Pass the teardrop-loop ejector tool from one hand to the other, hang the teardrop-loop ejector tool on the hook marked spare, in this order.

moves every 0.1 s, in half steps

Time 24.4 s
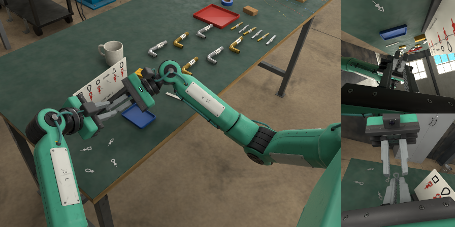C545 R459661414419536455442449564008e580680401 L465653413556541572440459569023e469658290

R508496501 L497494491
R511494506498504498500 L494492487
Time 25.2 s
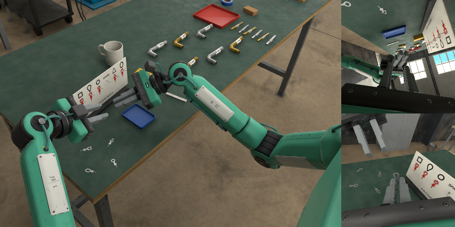C545 R463660424411541481466466587008e586683400 L460649406555541572440459569023e466659286

R509500532480550485500e490510484 L492488473
R509500534480550485500e482508483 L490490470
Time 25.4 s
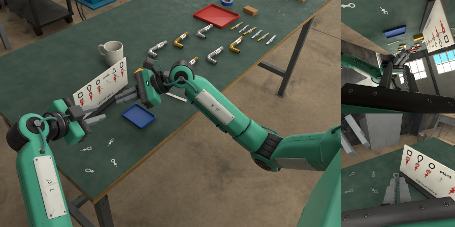C545 R464660428411546495481474595008e586684398 L459648404555541572440459569023e465659284

R511502534480552483500e474506484 L491490468
R511502532482552483500e466502483 L492490471
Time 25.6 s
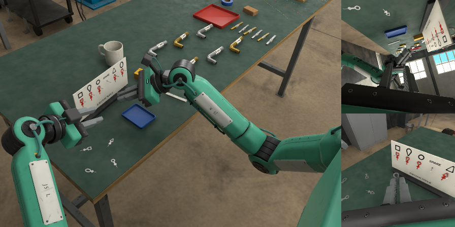C545 R466661432414551508499483598008e584685396 L457647401555541572440459569023e464660282

R513502532482550483500e462500484 L492490471
R514502530480550485500e459494490 L492490471
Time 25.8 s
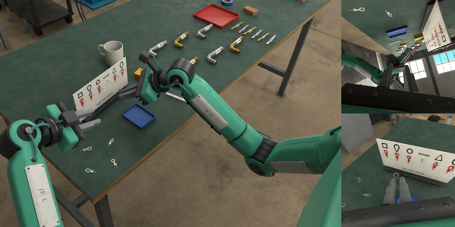C545 R467661436420557520517489598008e580685394 L456646398555541572440459569023e463661279

R514502530480550485500e475478519 L492488471
R512504528482548483500e487464545 L492490471
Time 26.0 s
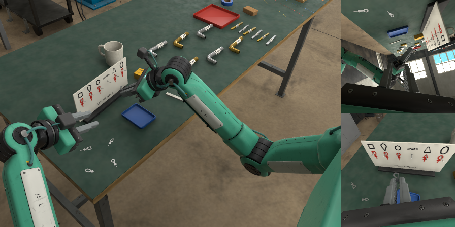C545 R468661438426561528531494595008e577683395 L456646395555541572440459569023e462661277

R507504531484544485500e488456551 L494490471
R496506530487534490500e485456544 L494490471
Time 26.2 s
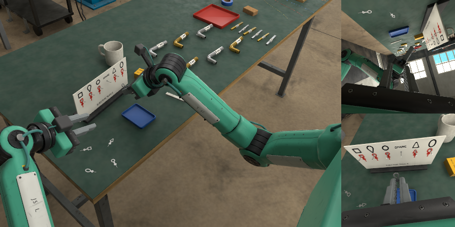C545 R469662443438569538550498586008e576679401 L454644392555541572440459569023e462662275

R480508527491520493500e482458538 L492490473
R472510522e484466528 L493492477
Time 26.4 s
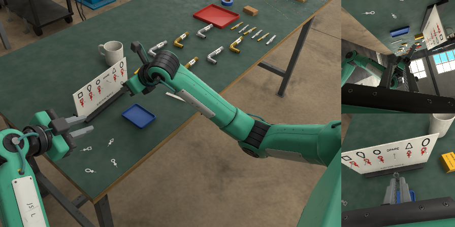C545 R467663446443572540558500582008e575674405 L453644389555541572440459569023e461663273

R477506517498502500500e489476521 L496492483
R487502508e494486513 L499494490
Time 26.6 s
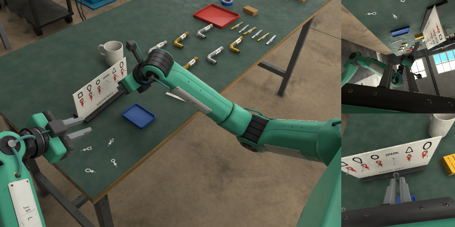C545 R464664448444573540559500581008e574672408 L453643387555541572440459569023e461663272

L501498494
R500498498
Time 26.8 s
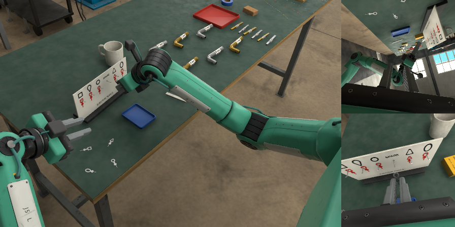C545 R464664449444572540559500581008e574671408 L453643387555541572440459569023e460663272

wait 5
L502498498
hold
hold
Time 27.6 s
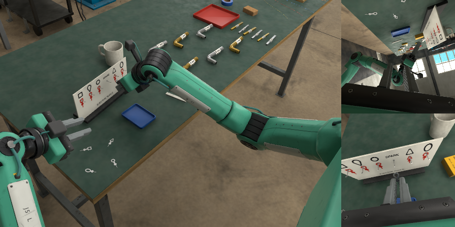C545 R464664449444572540558500581008e574671408 L453643387555541572440459569023e460663272

hold
R496500499e497492504
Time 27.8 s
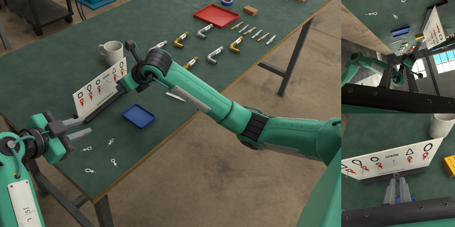C545 R464665449444572540558500581008e574671408 L453643387555541572440459569023e460663272

R491502503e497486510
R487504506e494484513
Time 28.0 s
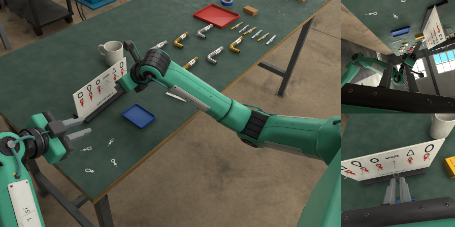C545 R462665450444572540558500581008e574670409 L453643387555541572440459569023e461663272

R483506508e492484513
R483506508e492484511
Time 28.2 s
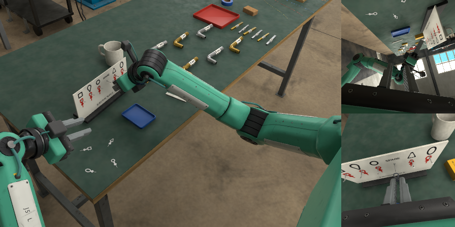C545 R460666451444572540558500581008e573668411 L453643387555541572440459569023e460663272

R485506506e495484509
R489506504e497486510
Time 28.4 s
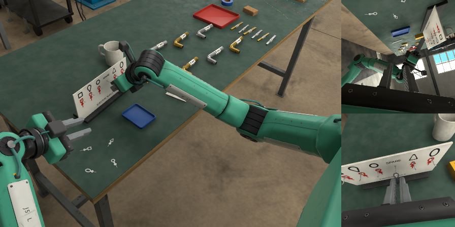C545 R459667452444572540558500581008e573666412 L453643387555541572440459569023e461663272

R493504505e497486510
R493506503e497486510
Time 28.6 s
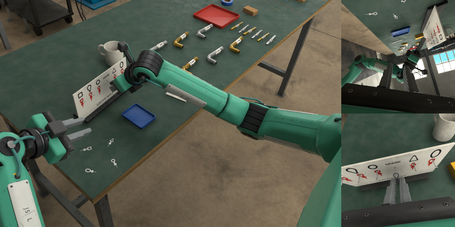C545 R458668453444572540559500581008e573665413 L453643387555541572440459569023e461663272

R491504503e497486510
R494502501e497486510
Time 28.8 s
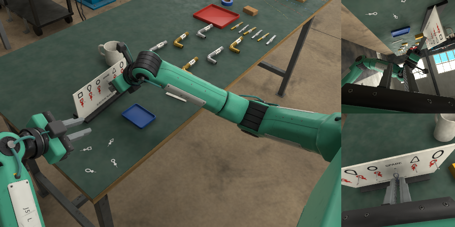C545 R457669453444572540558500581008e573663414 L453643387555541572440459569023e461663271

R496500501e499486510
hold
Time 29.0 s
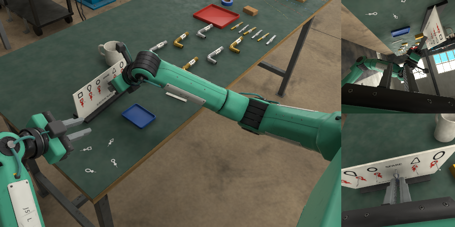C545 R456669454444572540559500581008e574662416 L453643387555541572440459569023e461663271

hold
hold
R500496498500500500514
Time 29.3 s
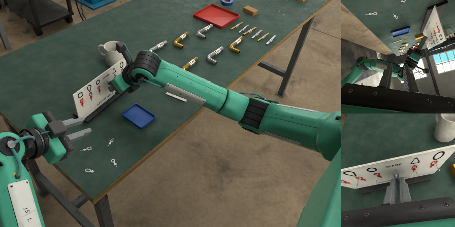C545 R456669454444572540558500581008e574662416 L453643387555541572440459569023e461663271

hold
hold
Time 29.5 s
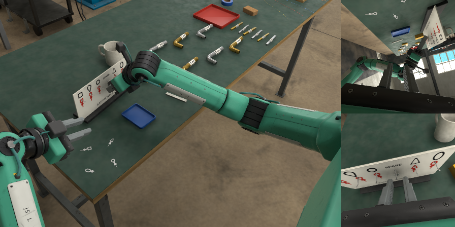C545 R456669454444572540559500581022e574662416 L453643387555541572440459569023e461663271

hold
hold
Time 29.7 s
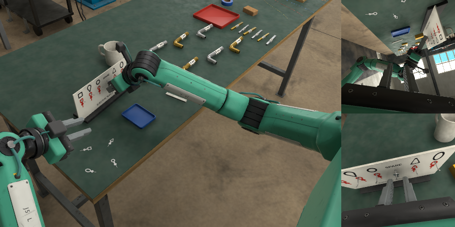C545 R456669454444572540559500581022e574662416 L453643387555541572440459569023e461663271

hold
R505498495500500500509
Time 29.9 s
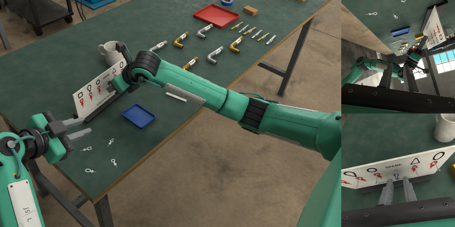C545 R456669454444572540559500581022e574662416 L453643387555541572440459569023e461663271

R509498491
R516496488
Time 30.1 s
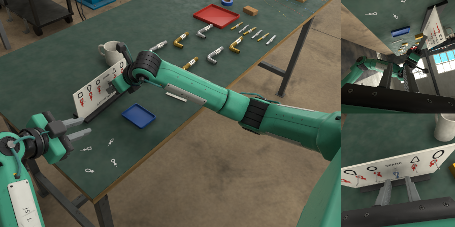C545 R457669453444572540559500581031e574662416 L453643387555541572440459569023e461663271

R521492483
R530482478
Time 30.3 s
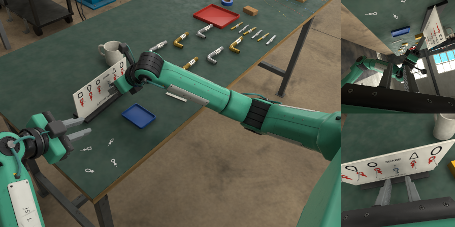C545 R459669451444572540558500581031e576663416 L453643387556541572440459569023e461663271

R536466475
R539456471
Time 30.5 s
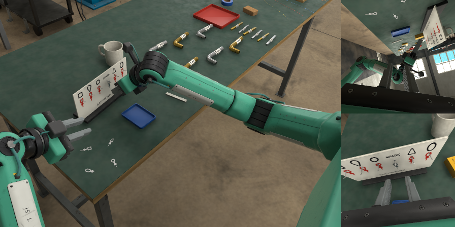C545 R463665449444572540559500581031e579663417 L453643387556541572440459569023e461663271

R541452470
R539456471
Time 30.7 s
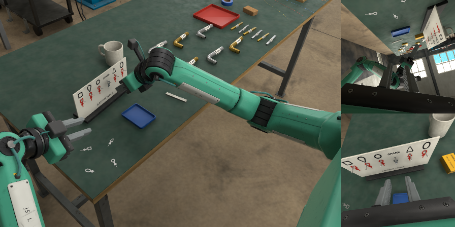C545 R467660446444572540559500581031e582662418 L453643387556541572440459569023e461663271

R530466478
R518478487
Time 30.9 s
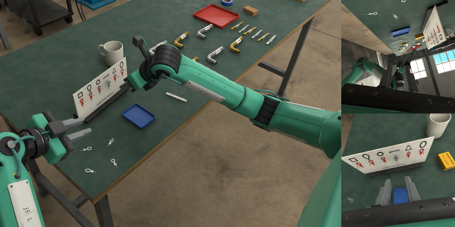C545 R471656443444572540559501581031e584662419 L453643387556541572440459569023e461663271

hold
R501496496
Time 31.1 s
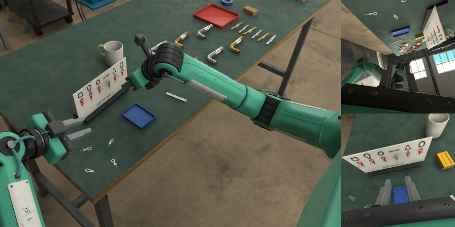C545 R472655443444572540559501581031e584661420 L453643387555541572440459569023e461663272

hold
hold
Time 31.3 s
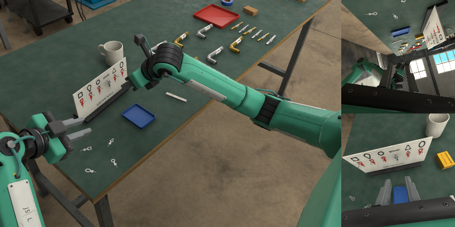C545 R471655443444572540559501581031e584661420 L453643387555541572440459569023e461663272

hold
hold
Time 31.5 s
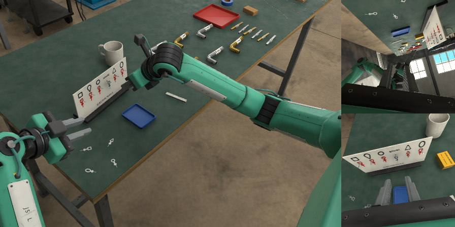C545 R472655443444572540559501581031e584661420 L453643387555541572440459569023e461663272

hold
hold
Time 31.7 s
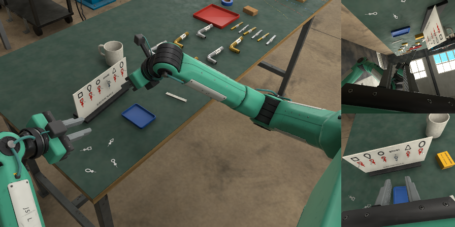C545 R471655443444572540559501581031e584661420 L453643387555541572440459569023e461663272

R500498498502500500500
hold
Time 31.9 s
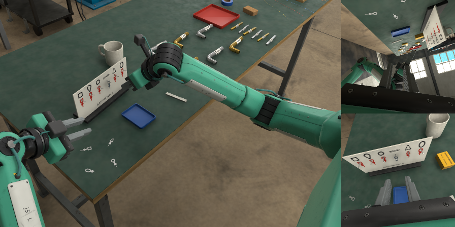C545 R471655443444572541559500581031e584661420 L453643387555541572440459569023e461663272

hold
hold
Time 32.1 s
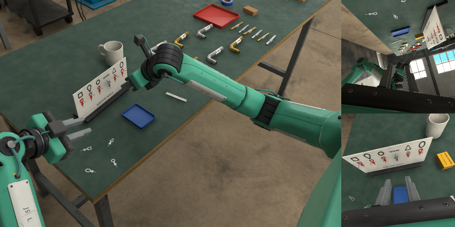C545 R471656443444572541559500581031e584661420 L453643387555541572440459569023e461663272

hold
hold
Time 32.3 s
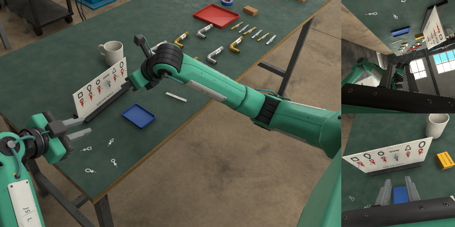C545 R471656443444572541559500581031e584661420 L453643387555541572440459569023e461663272

hold
hold
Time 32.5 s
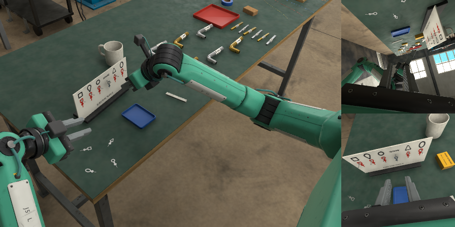C545 R471656443444572541559500581031e584661420 L453643387555541572440459569023e461663272

hold
hold
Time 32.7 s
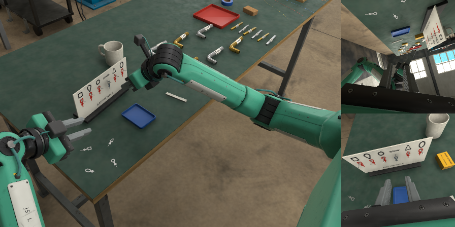C545 R471656443444572541559500581031e584661420 L453643387555541572440459569023e461663272

hold
hold
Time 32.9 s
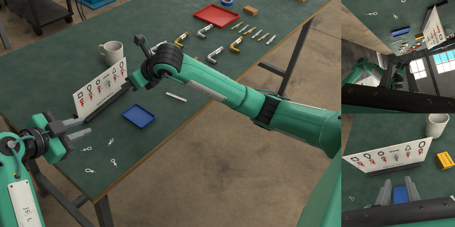C545 R471656443444572541559500581031e584661420 L453643387555541572440459569023e461663272

done
